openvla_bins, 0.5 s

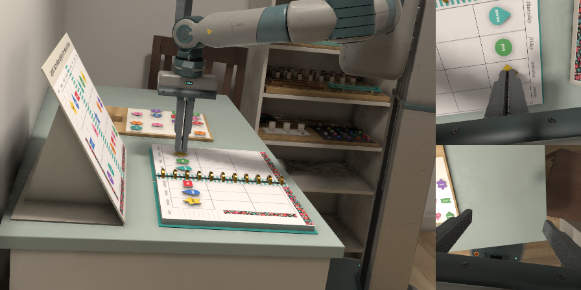R -110 -364 2055, -11 95 28, 12 -27 96, 128. L -84 1 1518, -11 95 28, -98 -7 -17, 4. Base. Camera 478, 11 -95 -28

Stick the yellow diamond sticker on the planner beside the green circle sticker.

128 128 128 128 128 128 255 127 138 131 128 128 128 14 128 128 128
